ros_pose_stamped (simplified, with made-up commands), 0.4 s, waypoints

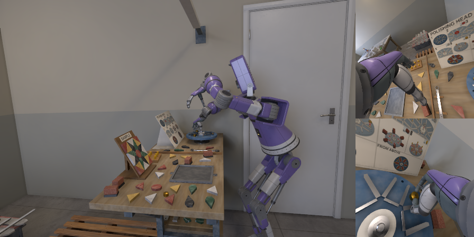R 394 -444 74, 1 1 -100, 59 -81 0, 10, tips 13 29 107, 18 64 108, 7 45 63, -11 43 56. L 478 -79 343, 0 0 -100, -100 0 0, 96, tips 15 12 123, 21 -106 124, 4 -106 125, -13 -107 122. Base. Camera 821 1398 480, -13 -98 -15, -99 14 -5
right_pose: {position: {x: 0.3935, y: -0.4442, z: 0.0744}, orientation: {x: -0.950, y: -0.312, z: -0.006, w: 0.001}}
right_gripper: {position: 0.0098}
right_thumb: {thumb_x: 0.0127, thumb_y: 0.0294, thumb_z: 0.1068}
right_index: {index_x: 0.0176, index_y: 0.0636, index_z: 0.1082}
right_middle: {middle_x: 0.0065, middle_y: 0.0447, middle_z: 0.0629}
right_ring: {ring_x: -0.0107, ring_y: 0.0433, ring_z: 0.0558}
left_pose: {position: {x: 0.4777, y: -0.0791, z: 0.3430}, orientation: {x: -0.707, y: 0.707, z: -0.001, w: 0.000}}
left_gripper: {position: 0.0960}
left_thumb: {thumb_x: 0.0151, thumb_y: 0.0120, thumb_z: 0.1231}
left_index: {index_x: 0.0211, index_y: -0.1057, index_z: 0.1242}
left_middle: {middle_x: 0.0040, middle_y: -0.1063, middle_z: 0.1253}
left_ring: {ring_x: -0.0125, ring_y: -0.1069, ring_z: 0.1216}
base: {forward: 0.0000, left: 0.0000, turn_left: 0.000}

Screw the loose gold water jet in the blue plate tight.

right_pose: {position: {x: 0.3944, y: -0.4437, z: 0.0744}, orientation: {x: -0.951, y: -0.309, z: -0.003, w: 0.003}}
right_gripper: {position: 0.0000}
right_thumb: {thumb_x: 0.0199, thumb_y: 0.0394, thumb_z: 0.1017}
right_index: {index_x: 0.0196, index_y: 0.0515, index_z: 0.1029}
right_middle: {middle_x: 0.0065, middle_y: 0.0448, middle_z: 0.0628}
right_ring: {ring_x: -0.0108, ring_y: 0.0434, ring_z: 0.0559}
left_pose: {position: {x: 0.4787, y: -0.0782, z: 0.3427}, orientation: {x: -0.707, y: 0.707, z: 0.000, w: 0.000}}
base: {forward: -0.0002, left: -0.0003, turn_left: 0.000}
